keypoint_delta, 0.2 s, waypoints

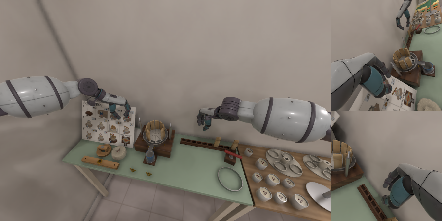R 230 528 519, -1 100 3, -20 -3 98, 24, tips 21 36 153, 34 80 154, 9 81 154. L -271 482 559, 0 100 1, -84 1 -54, 20, tips 22 -38 153, 33 -78 154, 9 -78 155. Base. Head 6 38. Camera 746, 0 62 79, 100 0 0

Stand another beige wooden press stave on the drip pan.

R556524499495501500512501502t500500500i500500500m500500500 L500500500496501498503501503t500500500i500499500 B500500500
